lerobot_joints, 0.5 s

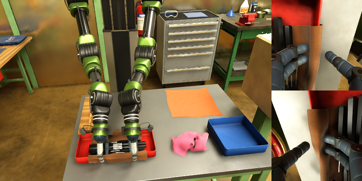R joints -19 45 38 -28 -32 -147, 808 -13 889, 27 0 -96, -96 -3 -27, 26, tips 0 -22 145, 12 21 146, -12 22 146. L joints -11 39 50 -22 -41 -152, 796 115 886, 21 3 -98, 97 11 21, 31, tips 0 24 145, 12 -24 146, -12 -24 147. Torso joints 658. Base. Camera 1353 162 1560, -84 -4 -54, -3 100 -4
{"right_j1.pos": -18.9, "right_j2.pos": 45.4, "right_j3.pos": 38.3, "right_j4.pos": -27.6, "right_j5.pos": -31.9, "right_j6.pos": -146.6, "right_grip.pos": 21, "right_thumb_x.pos": 0.0, "right_thumb_y.pos": -21.7, "right_thumb_z.pos": 144.9, "right_index_x.pos": 11.5, "right_index_y.pos": 21.3, "right_index_z.pos": 146.5, "right_middle_x.pos": -11.5, "right_middle_y.pos": 21.8, "right_middle_z.pos": 146.1, "left_j1.pos": -11.4, "left_j2.pos": 39.3, "left_j3.pos": 50.2, "left_j4.pos": -22.1, "left_j5.pos": -40.7, "left_j6.pos": -151.8, "left_grip.pos": 25, "left_thumb_x.pos": 0.0, "left_thumb_y.pos": 24.4, "left_thumb_z.pos": 145.4, "left_index_x.pos": 11.5, "left_index_y.pos": -23.8, "left_index_z.pos": 146.4, "left_middle_x.pos": -11.5, "left_middle_y.pos": -23.7, "left_middle_z.pos": 146.6, "t1.pos": 657.5, "forward.pos": 0.0, "left.pos": 0.0, "turn_left.pos": 0.0}

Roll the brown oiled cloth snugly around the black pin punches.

{"right_j1.pos": -18.9, "right_j2.pos": 44.1, "right_j3.pos": 40.5, "right_j4.pos": -26.9, "right_j5.pos": -32.8, "right_j6.pos": -147.5, "right_grip.pos": 15, "right_thumb_x.pos": 0.0, "right_thumb_y.pos": -18.2, "right_thumb_z.pos": 144.5, "right_index_x.pos": 11.5, "right_index_y.pos": 17.2, "right_index_z.pos": 146.0, "right_middle_x.pos": -11.5, "right_middle_y.pos": 18.0, "right_middle_z.pos": 145.6, "left_j1.pos": -11.4, "left_j2.pos": 39.3, "left_j3.pos": 50.2, "left_j4.pos": -22.1, "left_j5.pos": -40.7, "left_j6.pos": -151.8, "left_grip.pos": 25, "left_thumb_x.pos": 0.0, "left_thumb_y.pos": 24.6, "left_thumb_z.pos": 145.4, "left_index_x.pos": 11.5, "left_index_y.pos": -23.7, "left_index_z.pos": 146.5, "left_middle_x.pos": -11.5, "left_middle_y.pos": -23.2, "left_middle_z.pos": 146.4, "t1.pos": 657.5, "forward.pos": 0.0, "left.pos": -0.2, "turn_left.pos": 0.0}
